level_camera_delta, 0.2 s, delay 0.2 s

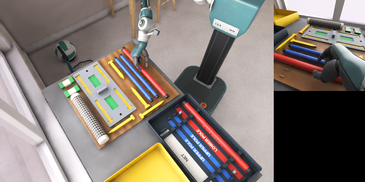R 9 947 695, 28 83 -49, -81 -7 -59, 18, tips 15 24 124, 15 70 126, 7 43 74, -10 40 66, -22 39 59. Base. Camera 1005, -2 87 50, 100 3 0

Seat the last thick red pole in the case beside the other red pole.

R501527500500500500501t500500500i500499500m500500500r500500500l500500499 B500500500
